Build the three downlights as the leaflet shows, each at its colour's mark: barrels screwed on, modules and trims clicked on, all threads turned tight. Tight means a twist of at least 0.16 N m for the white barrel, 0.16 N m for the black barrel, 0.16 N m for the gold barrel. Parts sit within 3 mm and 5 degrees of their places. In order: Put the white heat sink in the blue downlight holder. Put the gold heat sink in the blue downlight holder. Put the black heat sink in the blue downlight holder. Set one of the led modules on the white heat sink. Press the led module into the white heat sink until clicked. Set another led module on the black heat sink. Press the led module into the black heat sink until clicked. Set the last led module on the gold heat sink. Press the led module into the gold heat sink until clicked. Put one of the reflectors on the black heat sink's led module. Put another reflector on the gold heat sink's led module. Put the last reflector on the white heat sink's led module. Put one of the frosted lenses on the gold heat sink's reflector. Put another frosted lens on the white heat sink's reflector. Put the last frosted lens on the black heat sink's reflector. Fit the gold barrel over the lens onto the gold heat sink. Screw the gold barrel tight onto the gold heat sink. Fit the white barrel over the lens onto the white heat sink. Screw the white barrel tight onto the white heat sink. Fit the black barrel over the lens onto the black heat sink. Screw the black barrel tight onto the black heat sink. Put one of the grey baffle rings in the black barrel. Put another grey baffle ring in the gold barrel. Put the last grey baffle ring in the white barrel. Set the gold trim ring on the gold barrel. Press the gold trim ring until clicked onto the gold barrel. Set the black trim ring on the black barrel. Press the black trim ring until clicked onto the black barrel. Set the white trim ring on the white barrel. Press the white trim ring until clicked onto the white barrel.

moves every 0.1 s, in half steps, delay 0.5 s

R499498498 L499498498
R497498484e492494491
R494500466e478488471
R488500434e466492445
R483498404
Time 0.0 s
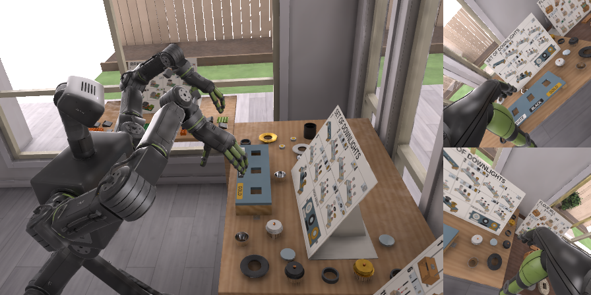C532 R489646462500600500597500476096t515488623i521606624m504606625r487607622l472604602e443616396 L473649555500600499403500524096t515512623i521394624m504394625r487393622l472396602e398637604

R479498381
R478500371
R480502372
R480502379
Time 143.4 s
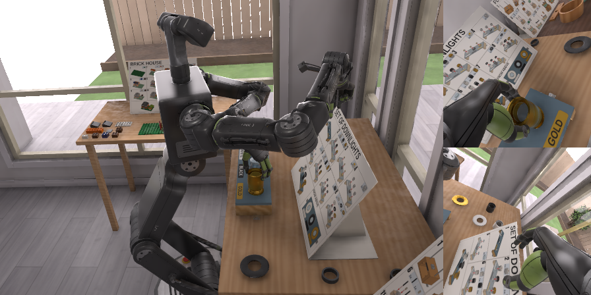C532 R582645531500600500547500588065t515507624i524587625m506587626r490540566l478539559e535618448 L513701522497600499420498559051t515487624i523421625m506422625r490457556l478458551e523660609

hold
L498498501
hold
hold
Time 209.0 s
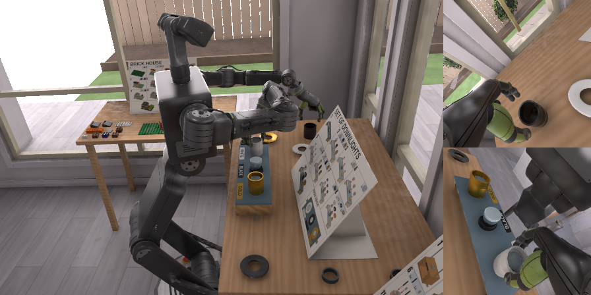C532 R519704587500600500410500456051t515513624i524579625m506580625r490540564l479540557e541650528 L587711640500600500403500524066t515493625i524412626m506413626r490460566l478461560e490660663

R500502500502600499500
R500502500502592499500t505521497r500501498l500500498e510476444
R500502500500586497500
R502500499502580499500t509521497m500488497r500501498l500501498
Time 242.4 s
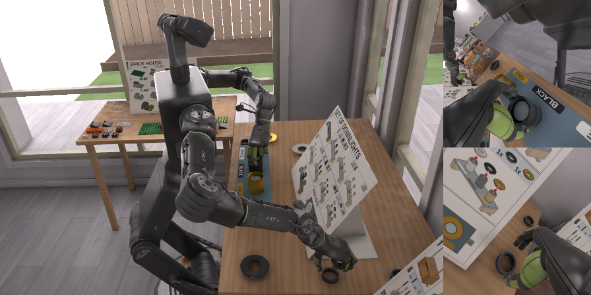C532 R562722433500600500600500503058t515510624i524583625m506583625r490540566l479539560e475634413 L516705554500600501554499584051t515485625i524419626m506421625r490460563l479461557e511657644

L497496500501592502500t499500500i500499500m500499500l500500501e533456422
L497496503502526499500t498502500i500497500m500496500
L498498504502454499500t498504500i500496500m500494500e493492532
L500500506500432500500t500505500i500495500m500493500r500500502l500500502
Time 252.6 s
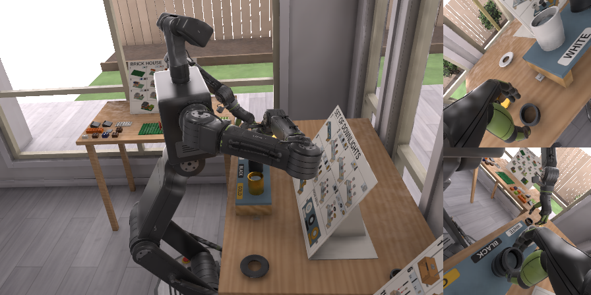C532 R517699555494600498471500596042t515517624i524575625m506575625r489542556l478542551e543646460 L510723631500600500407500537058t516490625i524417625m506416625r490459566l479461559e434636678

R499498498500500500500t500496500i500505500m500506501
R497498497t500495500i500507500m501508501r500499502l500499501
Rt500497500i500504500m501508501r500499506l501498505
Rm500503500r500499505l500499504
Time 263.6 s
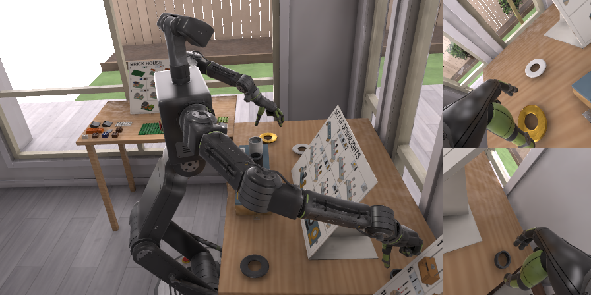C532 R606713428507600495588496548057t515510625i524583625m507583625r490541566l478539560e514641426 L537715635499600500401499514096t515510624i524396625m506396626r490460566l478461559e451645679

R497498503
R498502504
R500518503
R498534501t500505500i500495500m500495500
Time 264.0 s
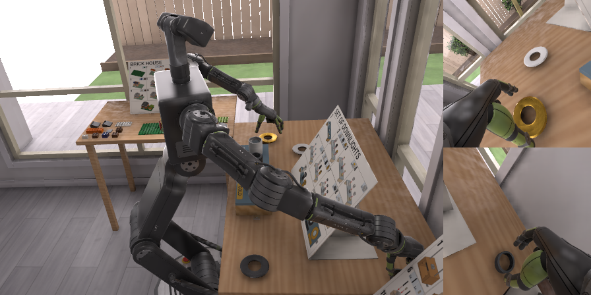C532 R609721428507600494591496540057t515510625i524583625m507583625r490541566l478539560e517644428 L537723637499600499401499512096t515510624i524396625m506396626r490460566l478461559e452647678

R498538501 L498498501
R498530501i500495500m500495500
R497516500t500504500i500495500m500495500
Rt500504500i500495500m500495500
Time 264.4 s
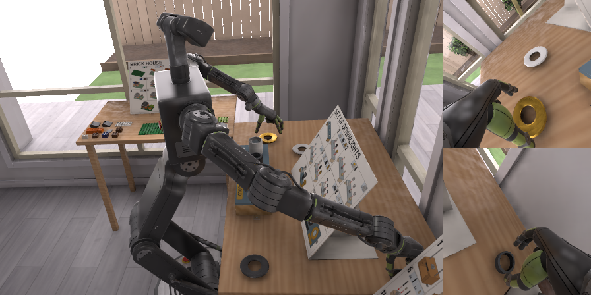C532 R609722428508600495592495540057t515510625i524583625m507583625r490541566l478539560e517645429 L537723637499600500401499512096t515510624i524396625m506396626r490460566l478461559e452647678

Rt500504500i500495500m500495500
Rt500502500i500499500m500499500
Rt500508499i499498500m500498499r500500499l501500498
Rt501513498i499496499m500496498r500500497l501500497
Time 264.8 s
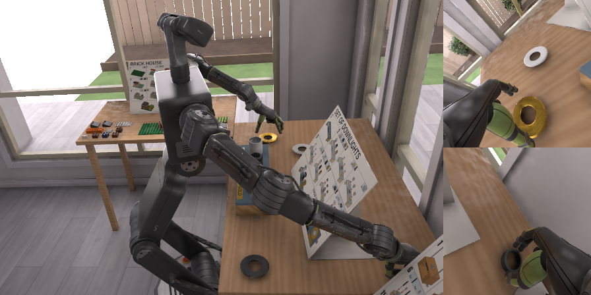C532 R609730428508600495592495540048t515515625i524578625m506578625r490541566l478539560e519649431 L537723637499600500401499512096t515510624i524396625m506396626r490460566l478461559e452647678

R498496501t501514498i499495499
R498484501500498500500t501514498i499492499m500493499r500500497l501500497
R496468501500496500500r500500497
R491452505498492501500l501500498
R487442509498486501500r500500497l500500498
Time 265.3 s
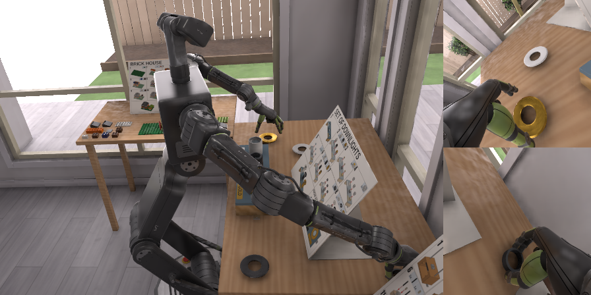C532 R609730428508600494592495540044t515516625i524575626m506575625r490541565l479539559e519649431 L537723638499600500401499512096t515510624i524396625m506396626r490460566l478461559e452647678

R484430512498480501500
R482418513498478501500r500501497l500500498
R482398513498478501500
R484380512498480501500e477460483
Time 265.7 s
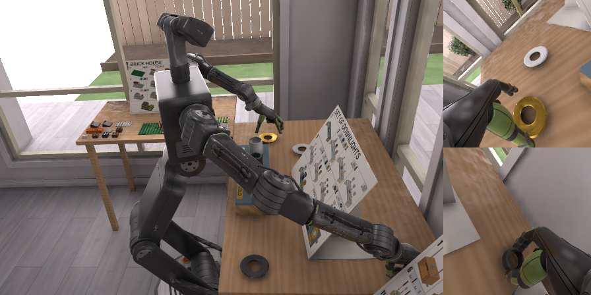C532 R609726428508600494591495542043t515517624i524575626m507575625r490540561l479539556e517646429 L537723637499600500401499512096t515510624i524396625m506396626r490460566l478461559e452647678

R488368510500486500500r500501498l500501499e481462487
R491366511501492502500e490470495
R491366511501494504500e498472501
R491368513502496506500i500493499r499501499l500501499e505468506
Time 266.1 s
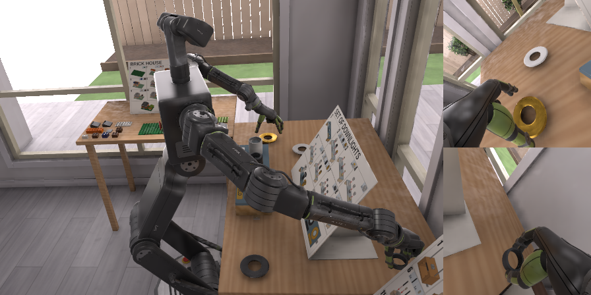C532 R606710431508600494584497555042t515517625i524575626m507575625r490541558l479539553e512639424 L537723637499600500401499512096t515510624i524396625m506396626r490460566l478461559e452647678

R486372520504496505500 Le501494502
R478382527502496506500
R473398534502496506500
R469420537502496506500
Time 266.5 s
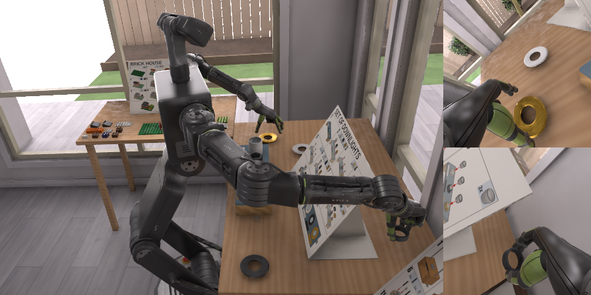C532 R604683433508600494578497562042t515517625i524575626m507575625r490542557l478540552e509632422 L537723638499600500401499512096t515510624i524396625m506396626r490460566l478461559e452647678

R464444544
R459464551503498503500
R450490562504496505500
R443512575
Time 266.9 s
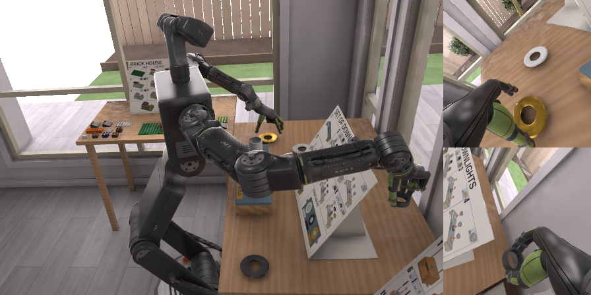C532 R600657437505600496576499565042t515517625i524575626m507575625r490542556l478541551e509626423 L537723638499600500401499512096t515510624i524396625m506396626r490460566l478461559e453646678

R438526590503496503500
R433532603503494503500
R433534609501494502500
R435534612501494502500
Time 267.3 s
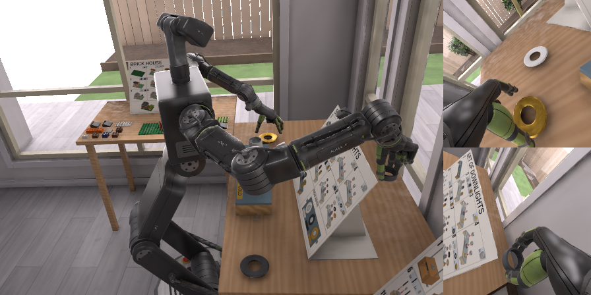C532 R592647447502600498575500566042t515517625i524575626m507575625r490542556l478541551e506626422 L537723638499600500401499512096t515510624i524396625m506396626r490460566l478461559e453646678

R439536613501494502500
R442536613501494502500
R442534613502494499500
R442534613502494499500e536486517
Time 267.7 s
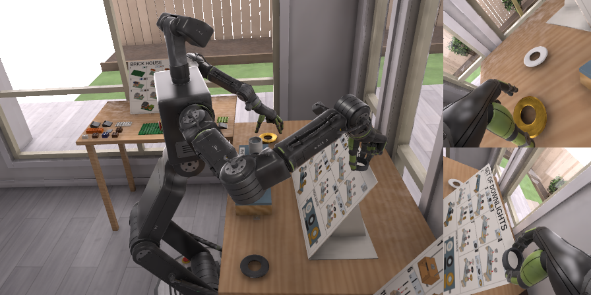C532 R579653467500600499572501569042t515517625i524575626m507575625r490542556l478541551e499630419 L537723637499600500401499512096t515510624i524396625m506396626r490460566l478461559e453646678

R443534615500494500500e553480525
R445532614500494500500e567476537
R446534615503494500500e578476554
R448536614503496500500e587480567
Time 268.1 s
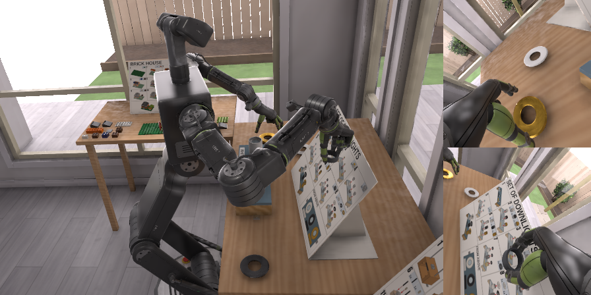C532 R566661491500600499570501572042t515517625i524575626m507575625r490542556l478541551e502630420 L537723638499600499401499512096t515510624i524396625m506396626r490460566l478461559e453646678

R446534615500496500500e597480585
R446534615500496500500e599486602
R446534615502496499500e594492617
R446534612502496499500e584502628
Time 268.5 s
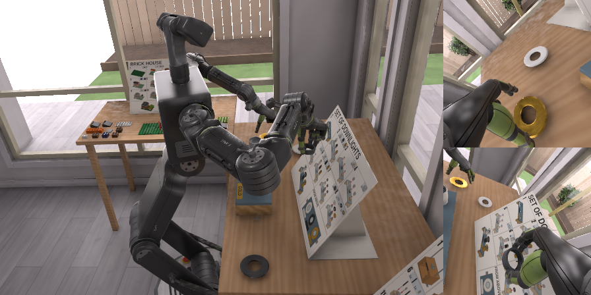C532 R554669516500600499566501575042t515517625i524575626m507575625r490542556l478541551e516625428 L537723638499600499401499512096t515510624i524396625m506396626r490460566l478461559e453646678

R444534612502496499500e572510644
R444534612502496499500e557516649
R441536609e540520650
R438534606503496500500e522524648
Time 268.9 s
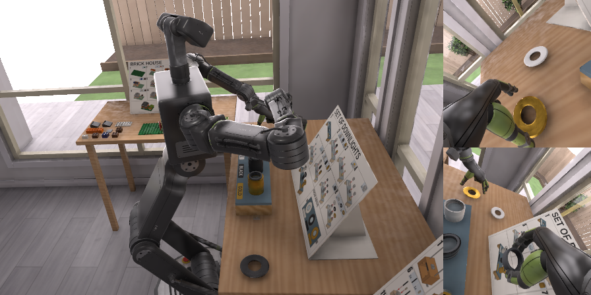C532 R543677541500600499563501577042t515517625i524575626m507575625r490542556l478541551e537622450 L537723638499600499401499512096t515510624i524396625m506396626r490460566l478461559e453646678

R442536598
R452536582
R466532553500498500500
R481526527
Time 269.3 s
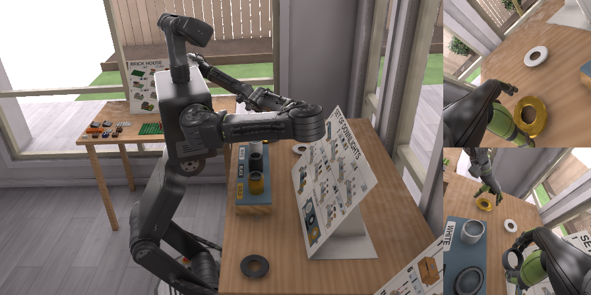C532 R531684566500600499561501579042t515517625i524575626m507575625r490542556l478541551e550624482 L537723638499600499401499512096t515510624i524396625m506396626r490460566l478461559e452646679

R492514507502500499500
R496504498
hold
R499498498
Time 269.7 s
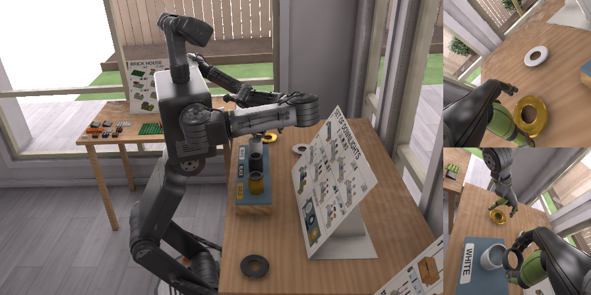C532 R520693586500600499560501580042t515517625i524575626m507575626r490542556l478541551e550631506 L537723638499600499401499512096t515510624i524396625m506396626r490460566l478461559e453646679

hold
hold
R500498494
hold
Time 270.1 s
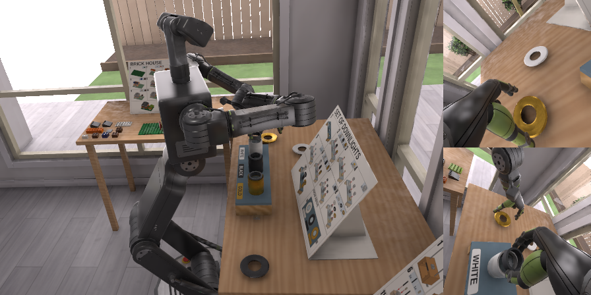C532 R519696588500600499559501580042t515517625i524575626m507575626r490542556l478541551e550633508 L537723638499600499401499512096t515510624i524396625m506396626r490460566l478461559e453646678

R500498494
hold
hold
hold
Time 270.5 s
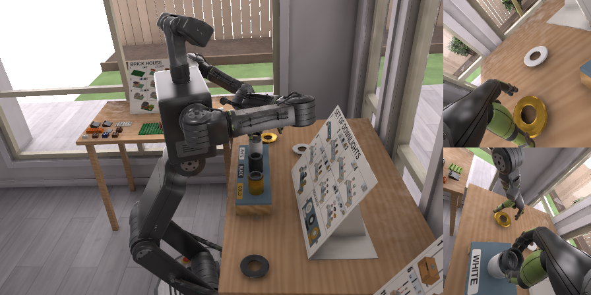C532 R519696588500600499559500580042t515517625i524575626m507575625r490542556l478541551e550633507 L537723638499600499401499512096t515510624i524396625m506396626r490460566l478461559e453646679

R496500498503500500500
R492502497511500501500
R490504495511500501500
R495506494
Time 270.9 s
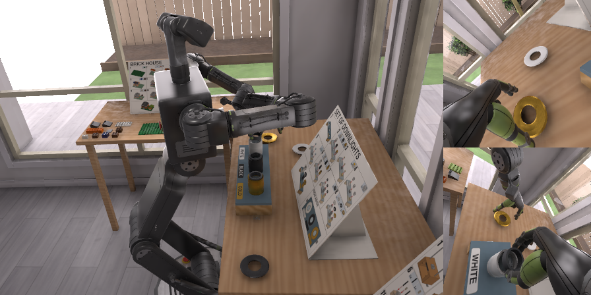C532 R519696588500600499559500580042t515517625i524575626m507575625r490542556l478541551e550633507 L537723638499600499401499512096t515510624i524396625m506396626r490460566l478461559e453646679

R497506497503500500500
R499506498
R500506497
R503502495
R502500493497500497500
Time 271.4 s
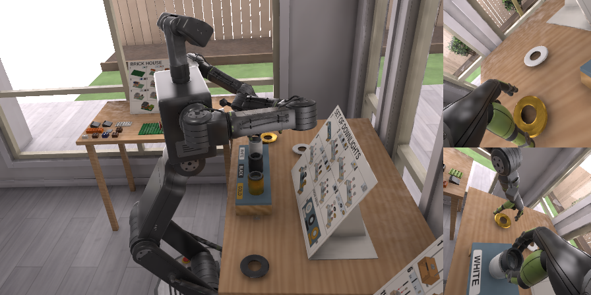C532 R518696587500600505559496580042t515517625i524575626m507575625r490542556l478541551e550636505 L537723638499600499401499512096t515510624i524396625m506396626r490460566l478461559e453646679

R499500496493500492500e497484521
R494502500492500488500
R494502502492500488500
R493502501493500492500t501507499i499496499m500496499
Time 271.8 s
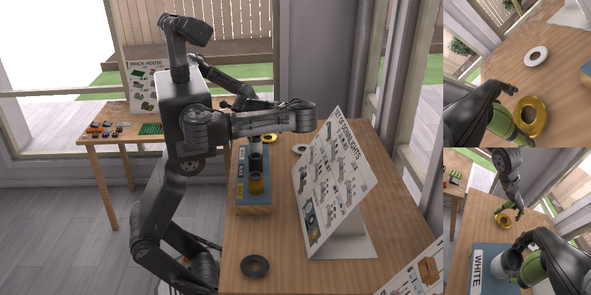C532 R518698587499600506559496580042t515517625i524575626m507575626r490542556l478541551e550637504 L537723638499600499401499512096t515510624i524396625m506396626r490460566l478461559e453646679

R496502498t500501500i500499500m500499500
Rt500498500i500502500m500502500
Rt500496500i500504500m500504500
Rt500494500i500507500m500507500r500499502l500500502
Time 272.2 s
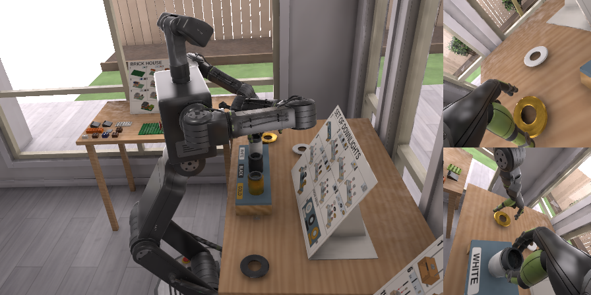C532 R518699587505600502559496580042t515517625i524575626m507575626r490542556l478541551e549634509 L537723638499600499401499512096t515510624i524396625m506396626r490460566l478461559e453646678

Rm500507500r500499504l500499503
Rt500498500i500503500m500504500
Rr500499506l501499505
Rm500499500l501499504
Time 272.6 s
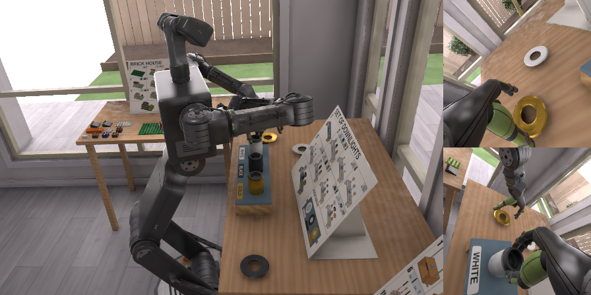C532 R518699587508600499559496581046t515516625i524577626m507576626r490542556l478541551e549634511 L537723638499600499401499512096t515510624i524396625m506396626r490460566l478461559e453646678

Rr500499505l501499504
Rr500500502
Rr500500502l500500502
hold
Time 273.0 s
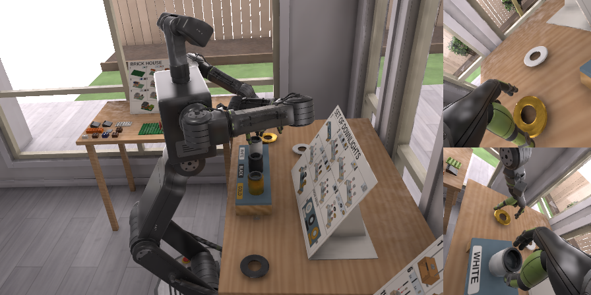C532 R518699587507600499559496581057t515511625i524582626m507583626r490541560l478540554e549634511 L537723638499600499401499512096t515510624i524396625m506396626r490460566l478461559e453646678

L498500494
L494504487
L493512485502500499500
L494526490
L496534493t500493501i500504501m500504500
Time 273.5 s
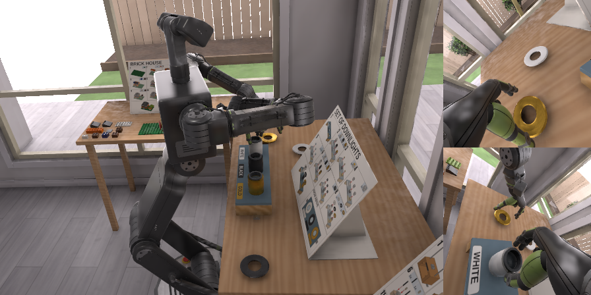C532 R518699587507600499559496581056t515511625i524582626m507582626r490540566l478539559e549634511 L537723638499600499401499512096t515510624i524396625m506396626r490460566l478461559e453646678

L499528496
L499516498i500504500m500504500
L499506498t500501500i500503500m500504500
Li500503499m500505500
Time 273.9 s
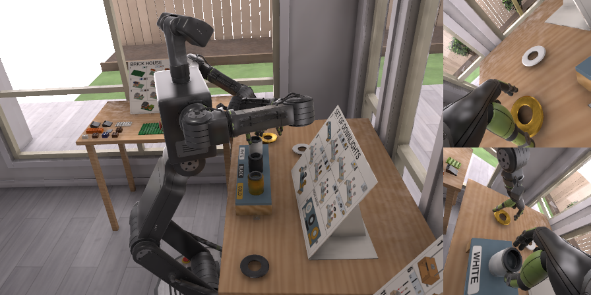C532 R518699587507600499559496581056t515511625i524582626m507582626r490540566l478539560e549634511 L536726636500600500401500512096t515510624i524396625m506396626r490460566l478461559e453648678

Li500503500
Li500503500m500499500
Li500504500
hold
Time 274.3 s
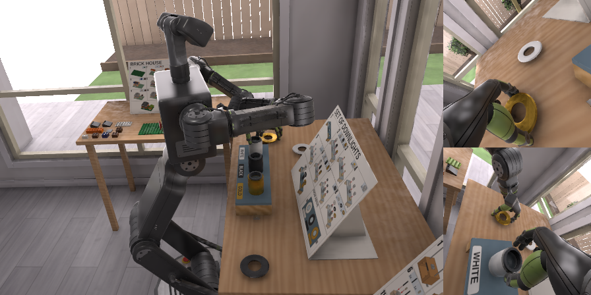C532 R518699587507600499559496581056t515511625i524582626m507582626r490540566l478539560e549634511 L536731636500600500401500512088t515504625i524402626m506401625r490460566l478461559e455650678

Li500499500m500501500
Lt500493501i500501500m500504500r500500499l500500499
Lt500488502i500504501m500506500r500500497l500500497
Lt500486502i499506501m500506500l501500497
Lt500488502m500506500r500500497
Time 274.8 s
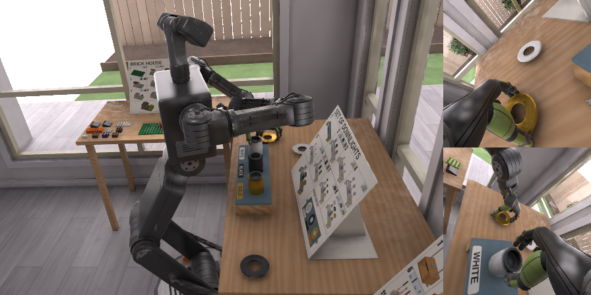C532 R518699587507600499559496581056t515511625i524582626m507582626r490540566l478539560e549634511 L536731636500600500401500512087t515506624i524406626m506402625r490460566l478461559e455650678

Li499507500m500507500r500500497l501499498
L499496496l501499498
L500496494r500500497l500500498
Lt501488501i500506501m500505500r500500497l500500498
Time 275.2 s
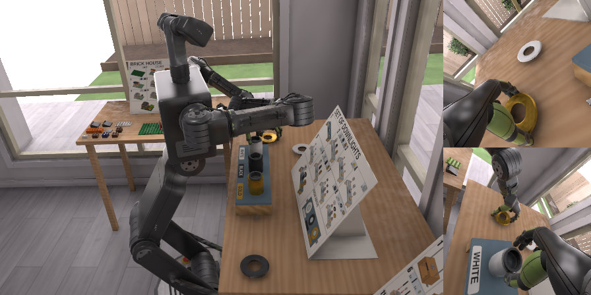C532 R518699587507600499559496581056t515511625i524582626m507582626r490540566l478539560e549634511 L536731636500600500401500512084t515503625i524406626m506404625r490460563l478460557e455650678

hold
Lr500499498l500499498
R500496497t500495500i499505500m500505500
R502484493501500502500t500483500i499517500m500517500 L497484497
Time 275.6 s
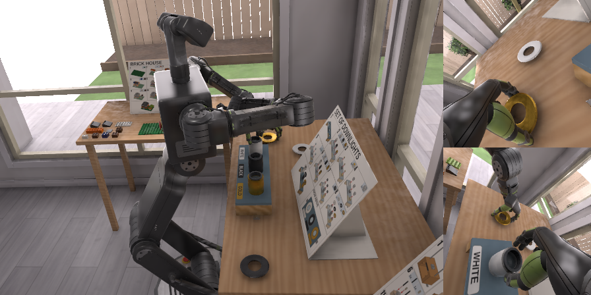C532 R518699587507600499559496581056t515511625i524582626m507582626r490540566l478539560e549634511 L536731635500600500401500512083t515504625i523407625m506405625r490460561l479460555e455650678

R504470486500500503500t500480499i500519500m500521500 L497468497t500488502r500499499l500499499
R518468463500496506500 L499446493500502500500
R531474438500494506500i500506499 L497428487500504500500
R548488411500492506500e505482374 L496416474500508500500r499499499l500500499
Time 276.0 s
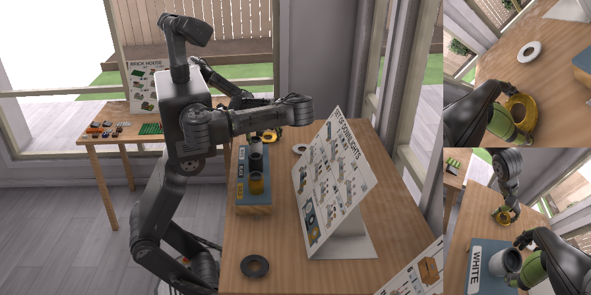C532 R518699587507600499559496581058t515510625i524583626m507583626r490540566l478539560e549634511 L536731635500600500401500512083t515503625i524406626m506405625r490459558l479459552e455650678

R556500393500490506500t500499500e493486348 L497412463500510500500
R556510388500492506500e477494342 L495420449501510502500
R552516392500492506500e463496353 L493430437500512500500
R545520390e448504360 L493440424498514501500
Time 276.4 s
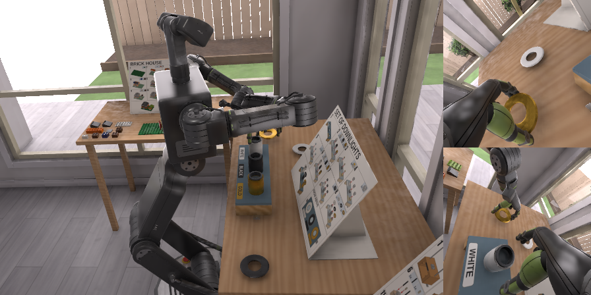C532 R522694580504600499557498582096t515491624i524603625m507603626r490540566l478539560e551631499 L536721634500600500401500513083t515503625i524406626m506405625r490459557l478458551e453646678

R538522385e435504366 L494448413498514501500e557502493
R531524380e420506374 L492456396500516500500
R524524378500504500500e407510380 L493464385500520500500
R515526376500510500500e395514390 L492476375500522500500
